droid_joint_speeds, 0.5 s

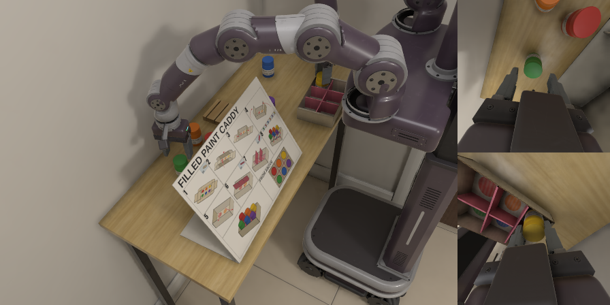R joints -12 42 24 125 0 -10 -38, 303 -138 75, -1 0 -100, 76 -65 -1, 43. L joints 25 59 20 57 1 44 -96, 531 402 106, 1 0 -100, -95 -32 -1, 63. Torso joints 778. Base. Camera -81 922 969, 41 -51 -75, -84 -53 -10

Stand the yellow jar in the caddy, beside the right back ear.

[0.00, 0.03, 0.01, -0.01, 0.00, -0.02, 0.00, 0.65, 0.00, 0.17, 0.00, -0.10, 0.00, -0.06, 0.00, 0.33, 0.000, 0.000, 0.000, 0.000]
